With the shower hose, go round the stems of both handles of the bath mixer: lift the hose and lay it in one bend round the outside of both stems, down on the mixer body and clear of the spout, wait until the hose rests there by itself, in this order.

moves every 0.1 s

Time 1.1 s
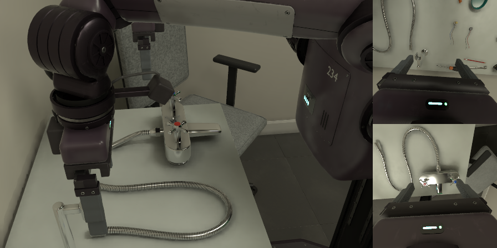C535 R475595445500600500488500599110e532526494 L471590337500600500512500401110e546524328

R501499500500500500495 L501500500500500500495
R502501498 L503503502500505500500e500499502
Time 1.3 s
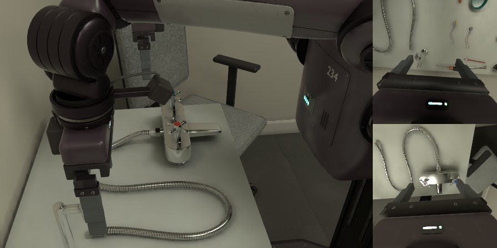C535 R475595445500600500488500599110e532526494 L471591337500600500511500401110e546524328

R502503494500500500485e498498494 L506507506500514500485e505496501
R503505488e499496490 L510513510500525500500e507497497
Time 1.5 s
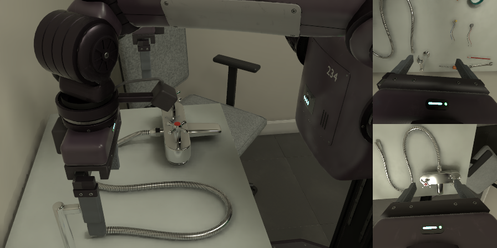C535 R475596443500600500488500599095e532525493 L472593339500600500497500400106e548523328

R503508483500500500486e498496487 L513520514500535500475e507499492
R503511480e494499487 L515524517500543500500
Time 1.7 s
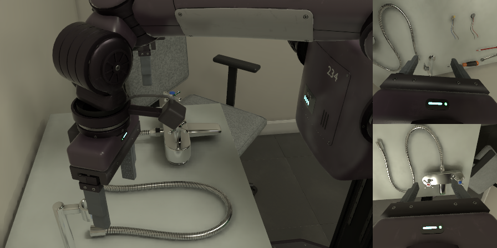C535 R475599439500600500488500599085e532524491 L475598343500600500467500405085e550523326

R503514478500500500490e490503488 L516526518500548500490e502506487
R503517478e488506489 L516527519501550500500e497512483
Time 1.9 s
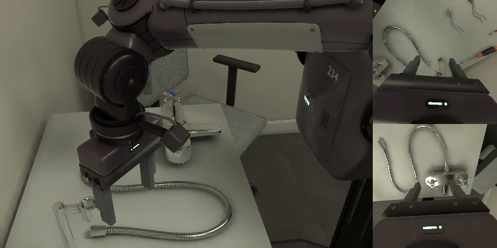C535 R476602434501600500488500599075e530525488 L478604347500600500434500425075e551523323

R503517478500500501492 L515526519501550500491e494513484
R504518478 L515525518500550500500e494511489
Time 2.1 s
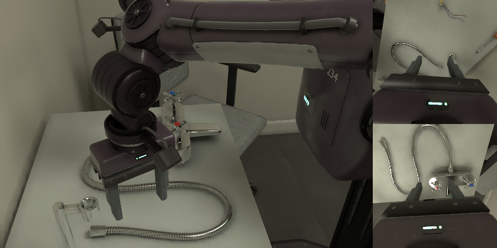C535 R476606429500600501488499599067e528526486 L481610351500600500411500455066e550526319

R504520479499500500492 L516525518500550501493e492512490
R503521480 L516525518500551500500e492511492
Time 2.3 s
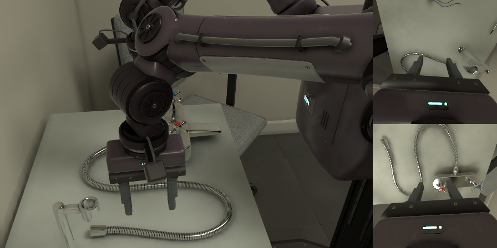C535 R477611424500600500488500599059e525527484 L485616355500600500400500493059e549529316

R503522480500499500494 L514524518500551500493e490512495
R503523480 L514524517500550500500e490510498
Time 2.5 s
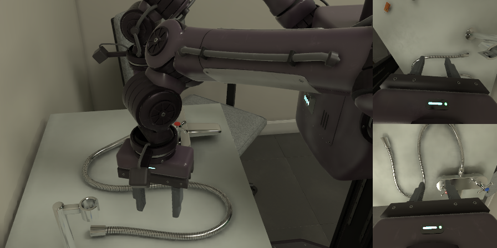C535 R477616420500600501487499599053e522529481 L488622359500600500405500532052e547531315

R503523481500500501494 L514523517500550500495e490511498
R503525481e483517488 L514522517500551500500
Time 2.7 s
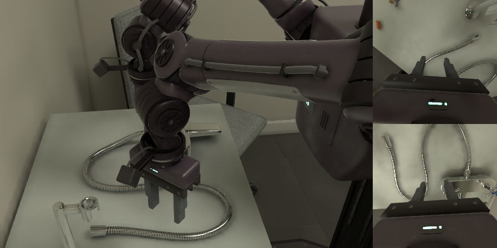C535 R478622415500600501487499599047e519532478 L491627362500600500424500566047e545533315

R504528482499500500497e479523489 L514522516500551500496e489510500
R503528484 L512520515500547500500e489510500
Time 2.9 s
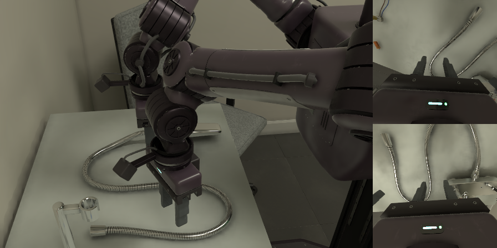C535 R478628411500600500487500599044e515536475 L493632366500600500455500589043e543535315

R502527486 L511518513500543500500e491505504
R502522489 L509513510500535500500e494500506
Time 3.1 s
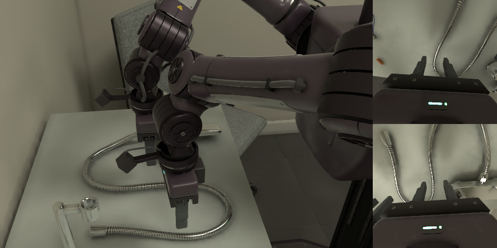C535 R478634408500600500487500599044e512540473 L495636368500600500485500599043e542536316

R503516492e490514492 L507509508501525500500e496500506
R502509496e493512496 L504505505501514500500
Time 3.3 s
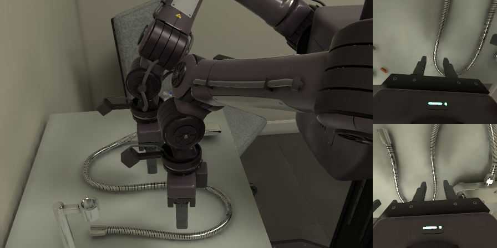C535 R479637406500600500487500599044e510542471 L497638370500600500501500600043e541536317

L502501502500505500500
hold
